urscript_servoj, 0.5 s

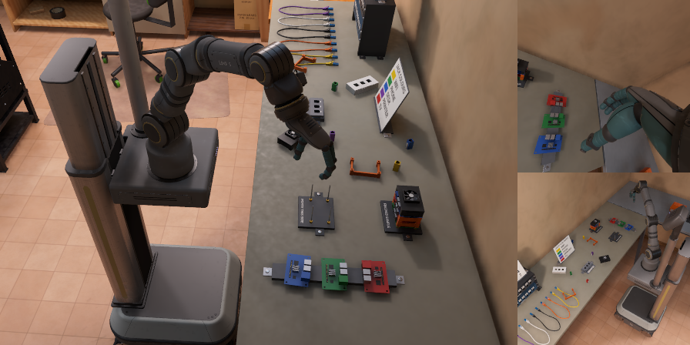R joints 32 20 -17 51 11 73 -7, 443 -331 353, 0 0 -100, 77 -64 -1, 57, tips 13 -1 106, 18 70 106, 3 69 106. Torso joints 512. Base. Camera 371 -1020 1000, -4 71 -70, 100 6 1
servoj([0.5634, 0.3548, -0.2991, 0.8934, 0.1845, 1.2704, -0.1192])
rq_move(73)
set_thumb([0.013, -0.001, 0.106])
set_index([0.018, 0.070, 0.106])
set_middle([0.003, 0.069, 0.106])
set_torso([0.512])
set_base([0.000, 0.000, 0.0000])

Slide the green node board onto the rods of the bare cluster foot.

servoj([0.3300, 0.5520, -0.4441, 1.0465, -0.0523, 0.9980, 0.4830])
rq_move(152)
set_thumb([0.013, 0.015, 0.105])
set_index([0.018, 0.059, 0.106])
set_middle([0.003, 0.058, 0.106])
set_base([0.000, 0.000, 0.0007])
